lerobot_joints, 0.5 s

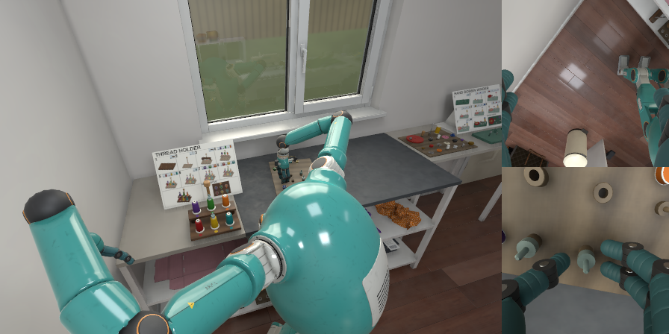R joints 77 106 -81 111 96 -62 -123, 384 -468 34, 0 0 -100, -84 55 0, 28, tips 0 -23 145, 12 22 147, -12 22 147. L joints 68 128 -30 101 -55 105 -79, 315 484 358, 0 0 -100, 0 -100 0, 126, tips 0 75 145, 12 -74 147, -12 -74 147. Torso joints 434. Base. Camera -195 528 892, 52 -65 -56, -80 -60 -6
{"right_j1.pos": 76.8, "right_j2.pos": 105.5, "right_j3.pos": -81.1, "right_j4.pos": 111.3, "right_j5.pos": 96.3, "right_j6.pos": -61.7, "right_j7.pos": -123.3, "right_grip.pos": 22, "right_thumb_x.pos": 0.0, "right_thumb_y.pos": -23.2, "right_thumb_z.pos": 145.4, "right_index_x.pos": 11.5, "right_index_y.pos": 22.4, "right_index_z.pos": 146.8, "right_middle_x.pos": -11.5, "right_middle_y.pos": 21.9, "right_middle_z.pos": 146.6, "left_j1.pos": 67.5, "left_j2.pos": 128.2, "left_j3.pos": -30.0, "left_j4.pos": 101.4, "left_j5.pos": -54.9, "left_j6.pos": 104.6, "left_j7.pos": -79.2, "left_grip.pos": 100, "left_thumb_x.pos": 0.0, "left_thumb_y.pos": 75.1, "left_thumb_z.pos": 145.5, "left_index_x.pos": 11.5, "left_index_y.pos": -74.1, "left_index_z.pos": 146.5, "left_middle_x.pos": -11.5, "left_middle_y.pos": -74.1, "left_middle_z.pos": 146.5, "t1.pos": 433.8, "forward.pos": 0.0, "left.pos": 0.0, "turn_left.pos": 0.0}

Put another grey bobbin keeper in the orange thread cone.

{"right_j1.pos": 76.9, "right_j2.pos": 105.6, "right_j3.pos": -81.1, "right_j4.pos": 111.4, "right_j5.pos": 96.3, "right_j6.pos": -61.7, "right_j7.pos": -123.2, "right_grip.pos": 7, "right_thumb_x.pos": 0.0, "right_thumb_y.pos": -13.5, "right_thumb_z.pos": 145.4, "right_index_x.pos": 11.5, "right_index_y.pos": 11.7, "right_index_z.pos": 146.8, "right_middle_x.pos": -11.5, "right_middle_y.pos": 12.5, "right_middle_z.pos": 146.6, "left_j1.pos": 67.5, "left_j2.pos": 128.2, "left_j3.pos": -30.0, "left_j4.pos": 101.4, "left_j5.pos": -54.9, "left_j6.pos": 104.6, "left_j7.pos": -79.2, "left_grip.pos": 100, "left_thumb_x.pos": 0.0, "left_thumb_y.pos": 75.1, "left_thumb_z.pos": 145.5, "left_index_x.pos": 11.5, "left_index_y.pos": -74.1, "left_index_z.pos": 146.5, "left_middle_x.pos": -11.5, "left_middle_y.pos": -74.1, "left_middle_z.pos": 146.5, "t1.pos": 433.8, "forward.pos": -0.1, "left.pos": -0.1, "turn_left.pos": 0.0}
